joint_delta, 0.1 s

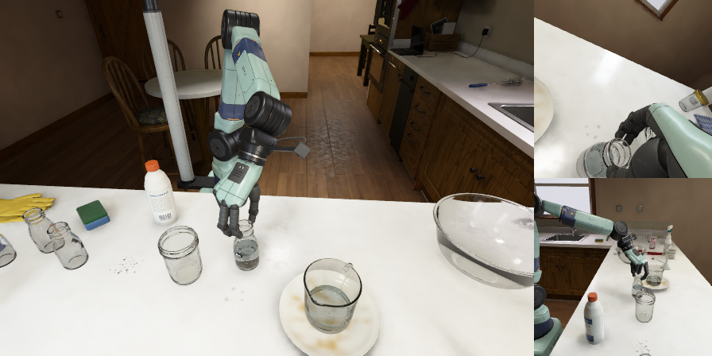R joints 27 14 -42 97 -25 52 66, 175 -489 139, 0 0 -100, -50 -87 0, 34, tips 16 21 124, 24 70 125, 6 71 125, -10 41 56, -22 42 51. Camera 291 -930 554, -12 83 -55, 99 12 -3

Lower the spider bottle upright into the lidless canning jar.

R507475493448504566465485t502523494i499488497m500489497r500502499l500500500
